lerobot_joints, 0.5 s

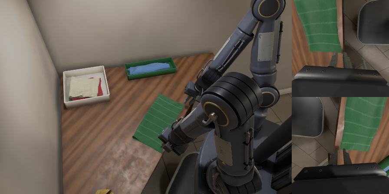R joints -17 24 -8 143 -86 15 -14, 324 -157 51, 25 6 -97, 94 24 26, 17. L joints -38 29 -21 143 -86 12 4, 314 127 51, 26 -4 -97, -96 14 -26, 17. Torso joints 460. Base. Camera 225 520 889, 28 -55 -78, -87 -50 4
{"right_j1.pos": -16.9, "right_j2.pos": 24.4, "right_j3.pos": -8.3, "right_j4.pos": 142.6, "right_j5.pos": -85.7, "right_j6.pos": 14.6, "right_j7.pos": -13.5, "right_grip.pos": 15, "left_j1.pos": -37.7, "left_j2.pos": 29.1, "left_j3.pos": -20.7, "left_j4.pos": 143.2, "left_j5.pos": -86.0, "left_j6.pos": 11.7, "left_j7.pos": 4.4, "left_grip.pos": 15, "t1.pos": 460.2, "forward.pos": 0.0, "left.pos": 0.0, "turn_left.pos": 0.0}

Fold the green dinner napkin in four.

{"right_j1.pos": -4.4, "right_j2.pos": 27.7, "right_j3.pos": 5.3, "right_j4.pos": 130.1, "right_j5.pos": -50.0, "right_j6.pos": 26.7, "right_j7.pos": -42.7, "right_grip.pos": 54, "left_j1.pos": -17.1, "left_j2.pos": 30.1, "left_j3.pos": -1.1, "left_j4.pos": 130.1, "left_j5.pos": -45.8, "left_j6.pos": 24.2, "left_j7.pos": -36.6, "left_grip.pos": 52, "t1.pos": 459.9, "forward.pos": 0.0, "left.pos": 0.0, "turn_left.pos": 0.0}
